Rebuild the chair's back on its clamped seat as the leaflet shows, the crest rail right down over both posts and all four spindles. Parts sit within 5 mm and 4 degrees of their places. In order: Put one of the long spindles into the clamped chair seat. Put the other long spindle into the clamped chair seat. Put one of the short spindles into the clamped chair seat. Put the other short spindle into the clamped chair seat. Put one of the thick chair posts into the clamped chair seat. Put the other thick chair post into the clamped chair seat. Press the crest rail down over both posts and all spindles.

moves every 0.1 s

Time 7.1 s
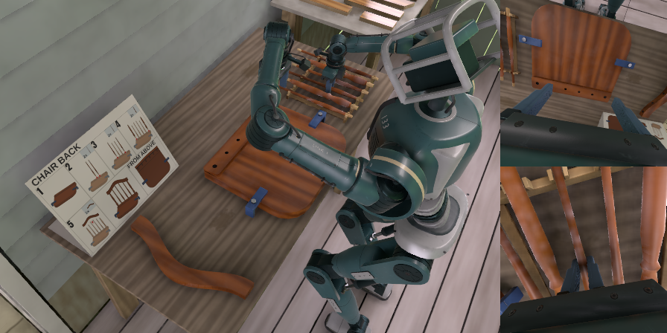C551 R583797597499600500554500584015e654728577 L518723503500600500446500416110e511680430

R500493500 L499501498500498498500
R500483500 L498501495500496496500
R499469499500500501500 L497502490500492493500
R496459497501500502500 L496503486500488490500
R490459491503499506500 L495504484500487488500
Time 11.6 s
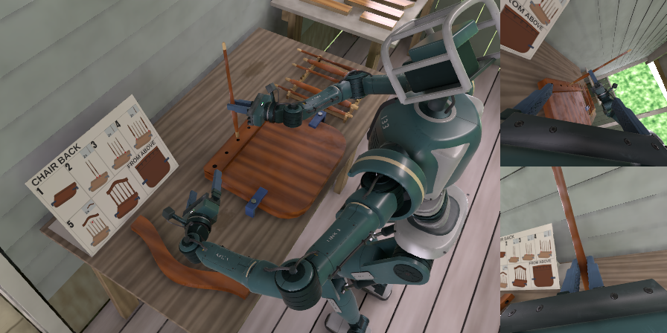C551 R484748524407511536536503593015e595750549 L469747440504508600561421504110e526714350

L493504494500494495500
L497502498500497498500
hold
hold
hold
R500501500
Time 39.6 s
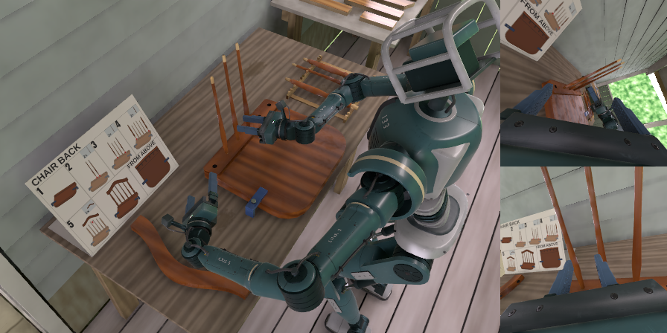C551 R496756511409521536537503593041e594750548 L467748439498508600557418508110e527714349

R542507538493502486500e534493535
R542507540493502485500e536489535
R542508540493502485500e538487533
R542507539493502485500e540485530
R542507539493502485500e543482528
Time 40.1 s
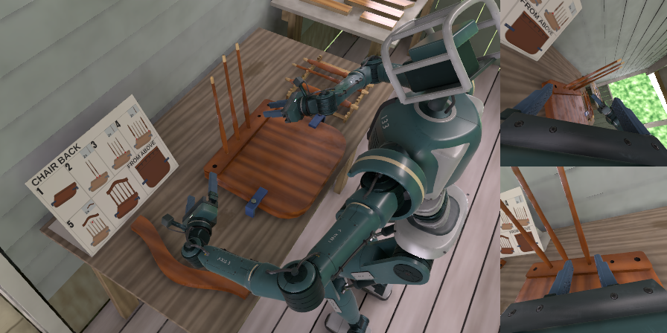C551 R519760531419548534541504591041e614745566 L467748439498508600557418507110e527714349

R542507540493502485500e544479525
R542507540493502485500e546477522
R542507539493502485500e546475518
R541508540493502485500
R540510541492502485500
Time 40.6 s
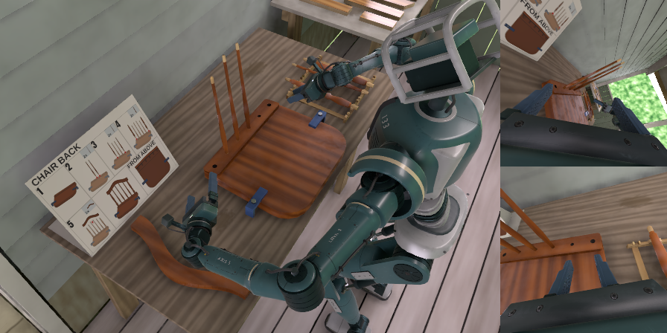C551 R541764551436572528545504589041e638733577 L467748439498508600557418508110e527714349

R538513542492502485500
R536514542493502485500
R536515543493502485500
R536515543493501485500
R536515543493501485500
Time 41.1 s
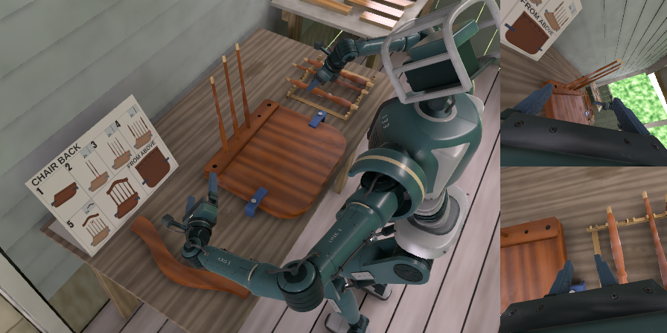C551 R561771574459589519549504587041e657723578 L467748439498508600557418508110e527714349

R535515543493502485500
R536515542493502485500
R536514542493502485500
R536513542493502485500
R533512540494501486500
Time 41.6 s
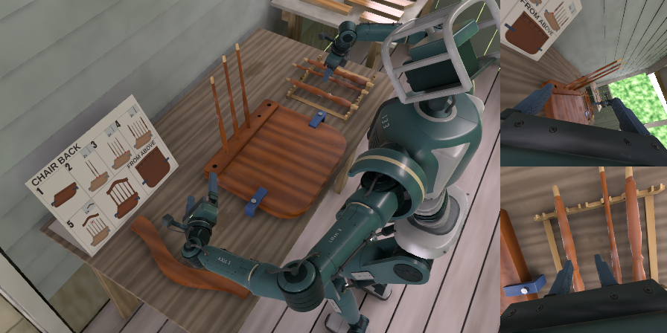C551 R580778597485599507552502585041e661720577 L467748439498508600557418508110e527714349

R529511534495501488500
R521508524496501491500
R513504514498501494500e494498502
R505502506
R501500502
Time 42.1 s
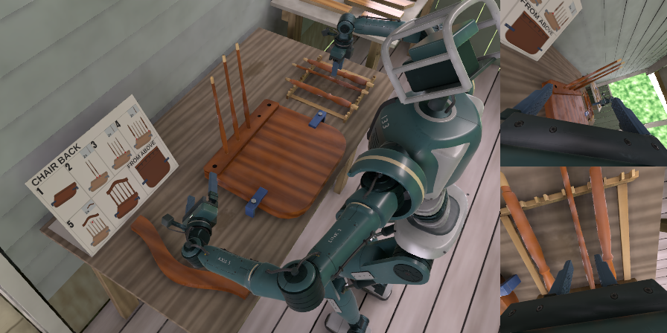C551 R590782608499600500554500584041e658720578 L467748439498508600557418508110e527714349

hold
hold
R500508500
R500517500
R501527499
R501531500
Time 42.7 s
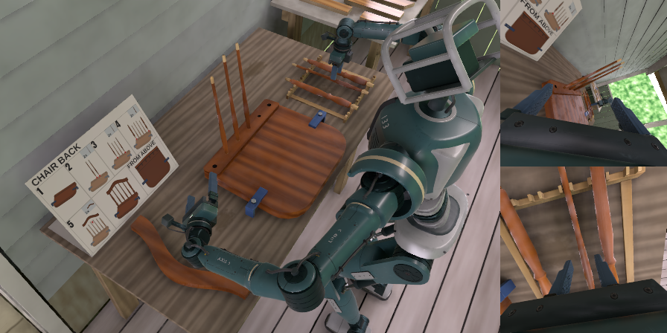C551 R590788608499600501554500584041e658722577 L467748439498508600557418508110e527714349

R501526500
R500518500
hold
R500503500
R500500500
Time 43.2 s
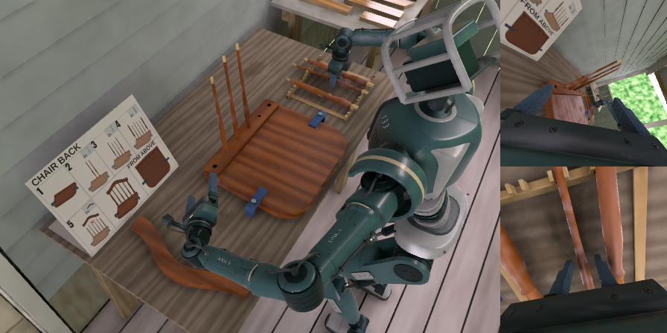C551 R590797608499600501554500584041e657725577 L467748439498508600557418508110e527714349

R500500500500500500460
hold
hold
hold
hold
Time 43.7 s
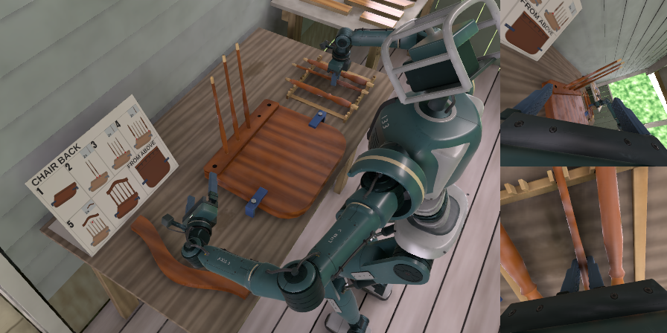C551 R590797608499600501554500584015e657725577 L467748439498508600557418508110e527714349

hold
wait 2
R500493500
R500485500
R499472500
R498462498501500501500
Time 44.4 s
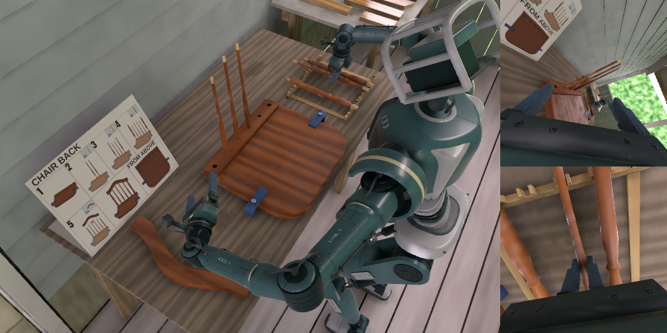C551 R590790608499600501554500584015e658723577 L467748439498508600557418508110e527714349

R493460494503499505500
R488466490504499509500
R481473485505498512500
R477479481507498515500
R476482480508498517500
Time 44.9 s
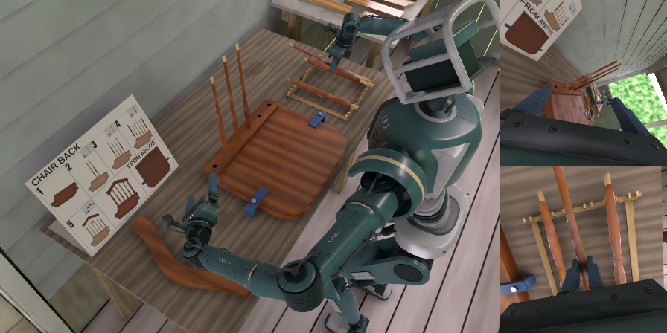C551 R582774602481598510551501586015e664718576 L467748439498508600557418508110e527714349

R476482480508498517500
R475481479507498517500
R475481478507498517500
R476480479508498517500
R475480479508498517500
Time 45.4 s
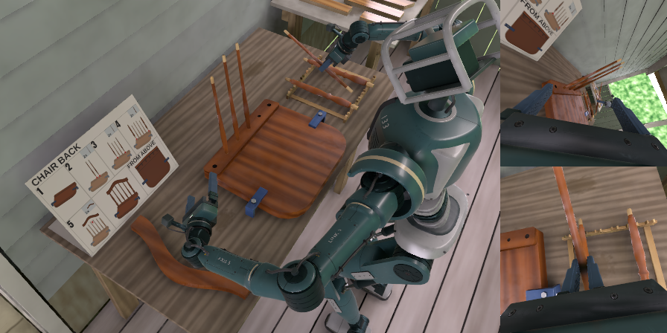C551 R569764590452585522548504588015e670715575 L467748439498508600557418508110e527714349

R475480480508498517500
R476480479508498517500
R475480478508498517500
R473481477508498517500
R468483475508498516500e481513505
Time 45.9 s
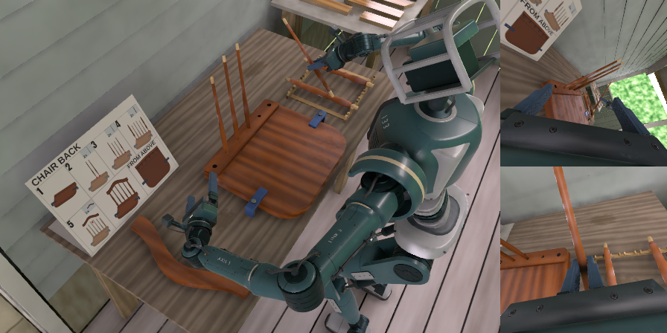C551 R556753579428562531543504590015e669717575 L467748439498508600557418508110e527714349

R464485473508498516500e473519506
R459488471507498516500e464526505
R456490470507498515500
R455490470508498515500
R456490469508499515500
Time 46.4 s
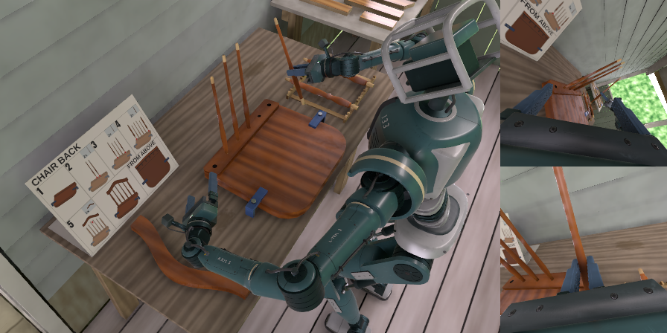C551 R534747564413535535539503592015e649732576 L467748439498508600557418508110e527714349

R456491470507499515500
R457493473506498514500e457529486
R461499482505498511500e464521486
R464505492504499507500
R469511501
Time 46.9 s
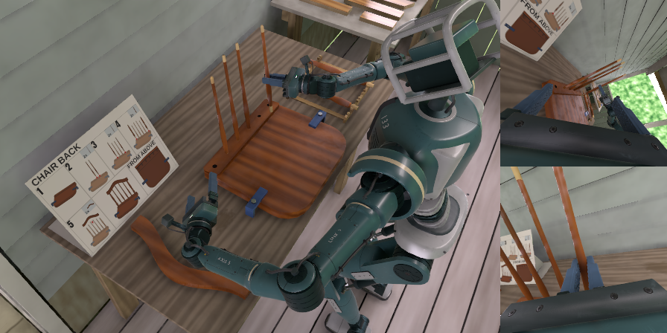C551 R512745552407512536536502593015e628746569 L467748439498508600557418508110e527714349

R474514507501500501500
R481512508
R488509505
R495504502
hold
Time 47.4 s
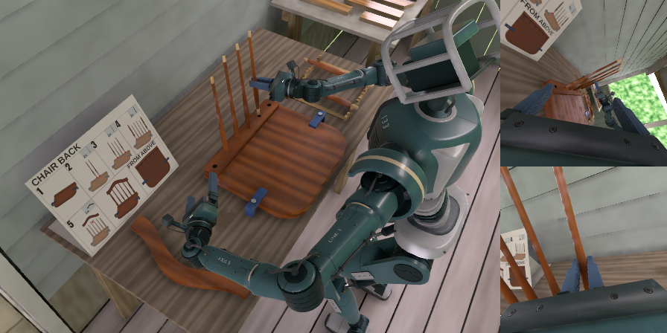C551 R503750555407511536536501593015e622750566 L467748439498508600557418508110e527714349

hold
R501501501
R502502500
R502503499
R501504499
R501505499
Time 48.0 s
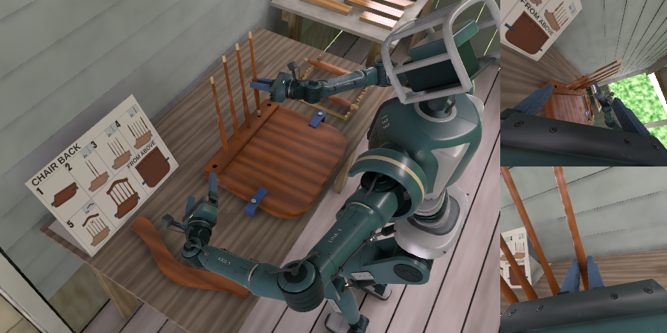C551 R503751554407511536536501593015e622750566 L467748439498508600557418508110e527714349

R501505500
R501505500
R500505500
R500506500e500500500
R501506500e501499501
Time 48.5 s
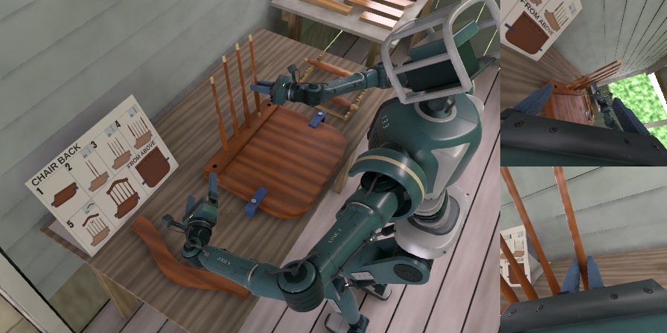C551 R503754554407511536536502593015e623751565 L467748439498508600557418508110e527714349

R501505500
R501506500
R500506500
R501505500
R501505500
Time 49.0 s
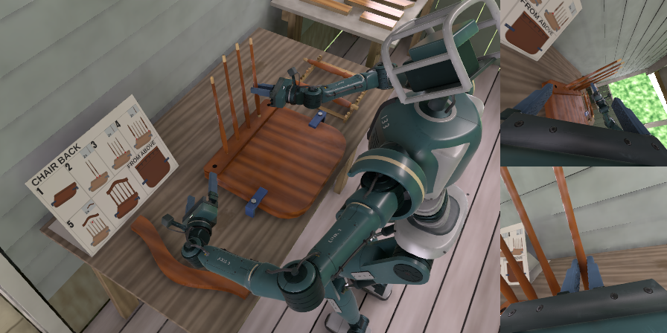C551 R504757554407511536536502593015e623752565 L467748439498508600557418508110e527714349

R501505500
R500505500
R500505500
R500504500
R500502500
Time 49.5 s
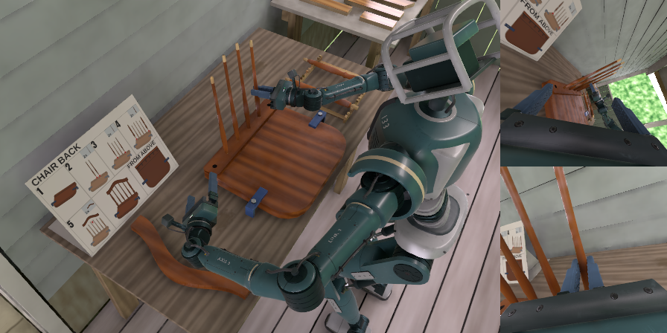C551 R504759554407511536536502593015e624753564 L467748439498508600557418508110e527714349

hold
hold
R500502500500500500512
hold
hold
hold
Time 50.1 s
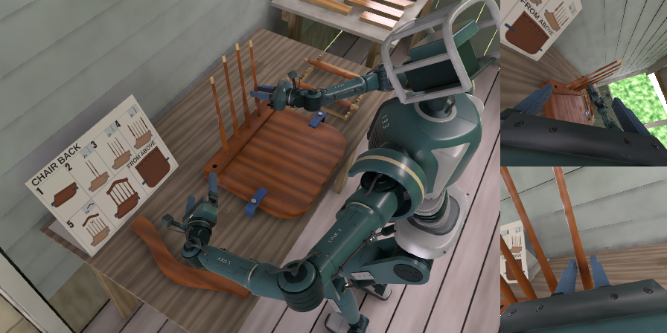C551 R504760554407511536536502593027e624754564 L467748439498508600557418508110e527714349

R504498498500500500520
R509496496
R519493494500500499500
R530490492499500498500
R536491494498501496500e524488513
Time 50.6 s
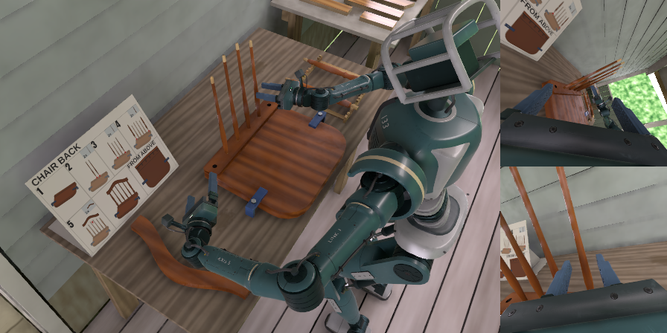C551 R512757551407512536536501593047e630753566 L467748439498508600557418508110e527714349

R535496501496501492500
R531501509494501487500
R528506514492502484500
R527508517492502483500
R527509518492502482500
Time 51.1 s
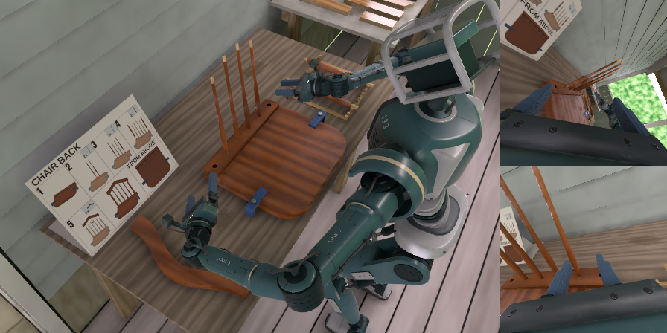C551 R529758556414537535539503592047e641742573 L467748439498508600557418508110e527714349

R527508517491502482500
R527507516491502483500
R528508517492502483500
R528509517492502482500
R526511518491502482500
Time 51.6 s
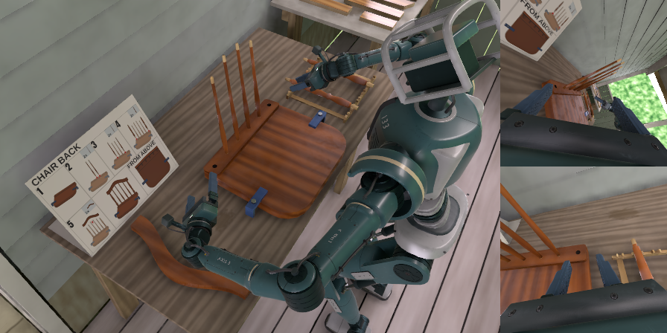C551 R544762565432567530544504590047e650730577 L467748439498508600557418508110e527714349

R523513519491502482500
R521516521491502482500e502489502
R520517521492502482500e500491502
R520518522492502483500
R520518521492502483500
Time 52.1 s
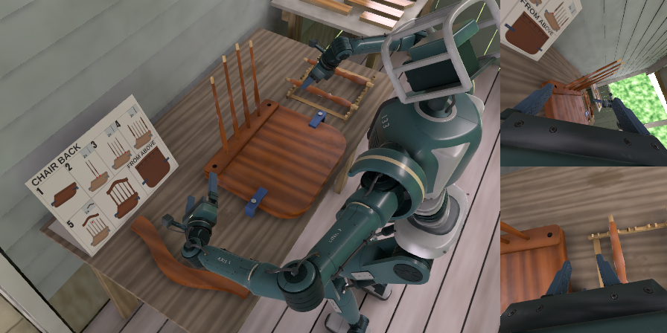C551 R555770576458589520548503588047e652724578 L467748439498508600557418508110e527714349

R520517521491502482500
R520517521492502482500
R519516521492502483500
R518515520493502484500
R515512516494502486500
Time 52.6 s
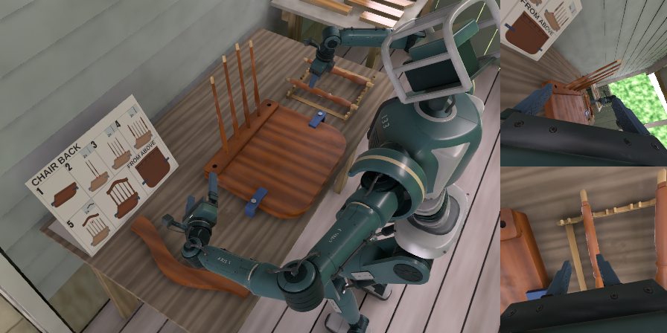C551 R565779587488599506552501585047e646725578 L467748439498508600557418508110e527714349

R510508511496501490500
R506504506498501495500
hold
hold
R500500501500500500500
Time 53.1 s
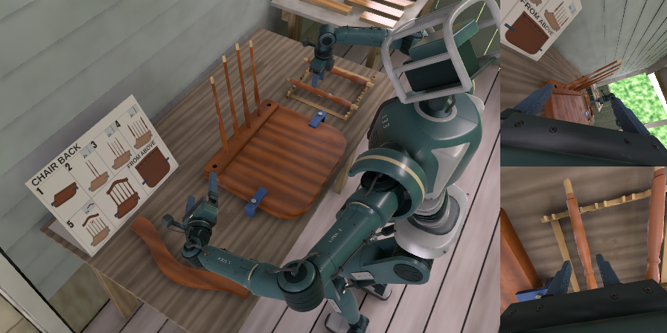C551 R568781590498600502553500585047e644726578 L467748439498508600557418508110e527714349

hold
hold
R500508500
R500518501
R500528501
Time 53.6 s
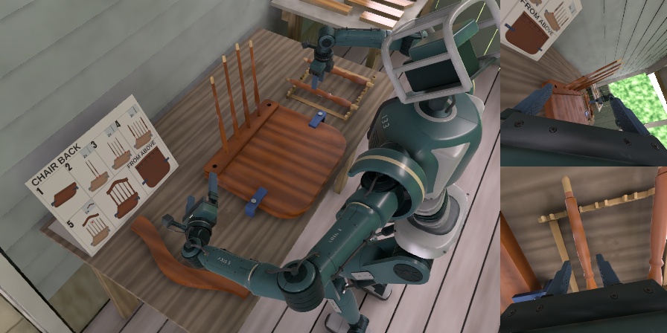C551 R568785590498600502553500585047e644727578 L467748439498508600557418508110e527714349

R500532501
R500528500
R500519500
R500509500
hold
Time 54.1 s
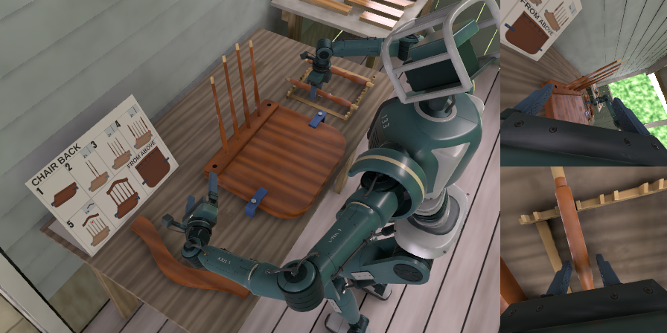C551 R568797591498600502553500585047e643731577 L467748439498508600557418508110e527714349

hold
R500500500500500500460
R500500501500500500460
R500500500500500500460
R499500500500500500463
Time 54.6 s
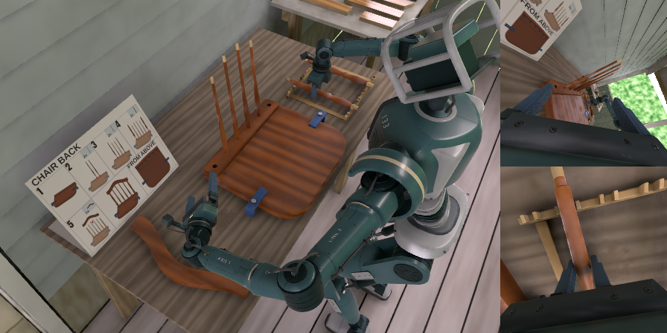C551 R568797591498600502553500585026e643731577 L467748439498508600557418508110e527714349

hold
hold
R500500500
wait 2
R500492500
R500483500
R499469499e502486504
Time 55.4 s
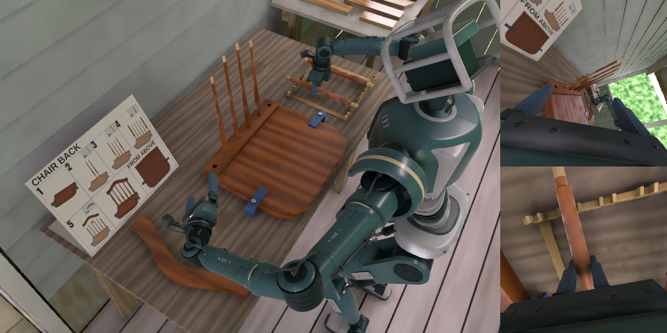C551 R568793591498600502553500585025e643730577 L467748439498508600557418508110e527714349

R497460496500500502500
R489458489501499506500
R482464480503498510500
R475472472505496514500
R471476467505495517500
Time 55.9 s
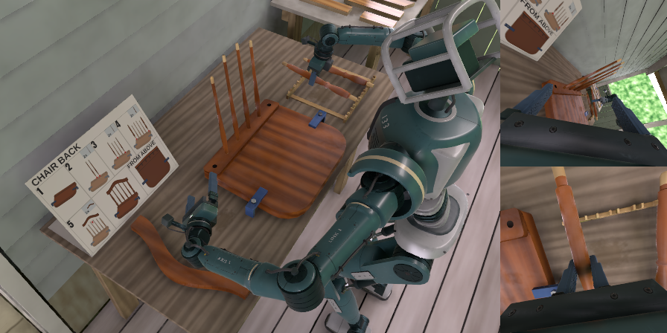C551 R561774583484598506550503586025e645725579 L467748439498508600557418508110e527714349

R469478465505495518500
R468478464505496519500
R468477463505496519500
R469477464505495518500
R469476465506495518500e485503499
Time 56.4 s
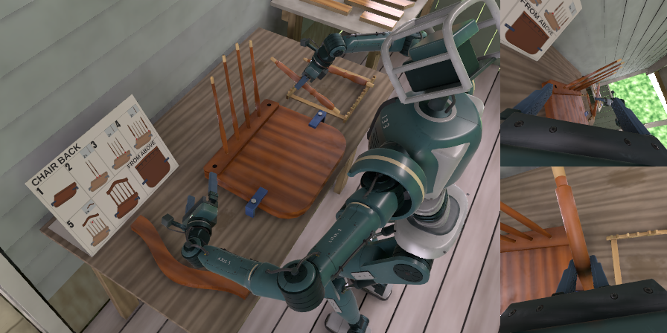C551 R544762564451586513541509591025e642727578 L467748439498508600557418508110e527714349

R469476464506495518500
R469476463505495519500
R469477463505495519500
R469477464505496518500
R467478463505496517500
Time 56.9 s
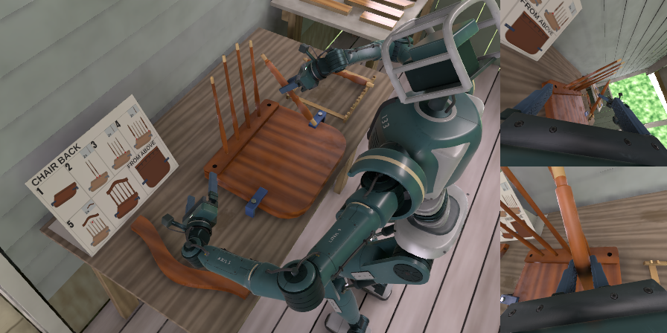C551 R528750545425564516529511595025e630732576 L467748439498508600557418508110e527714349

R464482462505496515500e462513487
R462485461505497514500e458511484
R461487460504497513500
R460488460503497512500
R459489460503497512500
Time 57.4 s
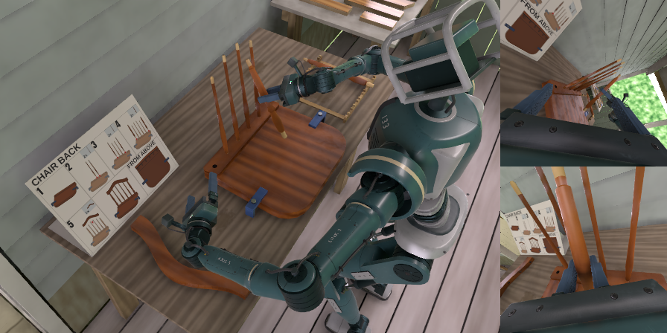C551 R507742524410542515521510597025e608739566 L467748439498508600557418508110e527714349

R459490460504497512500e461508471
R460490460504497512500
R460489461504497512500
R460490461504497511500
R461491463504497511500e471501465
